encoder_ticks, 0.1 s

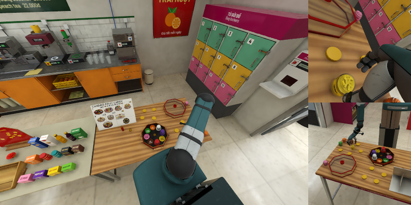R joints 56 76 99 -32 0, 358 -420 84, 0 1 -100, 55 -83 -1, 62, tips 15 8 125, 21 85 125, 4 85 126. Torso joints 935. Base. Head -25 48. Camera 12 140 1066, 61 -28 -74, -42 -91 0
2688,2915,3180,1680,2049,62,15,8,125,21,85,125,4,85,126,935,0,0,2048,1765,2592

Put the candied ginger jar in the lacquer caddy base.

2687,2930,3167,1677,2050,55,15,12,125,21,80,125,4,80,126,935,0,0,2048,1765,2592
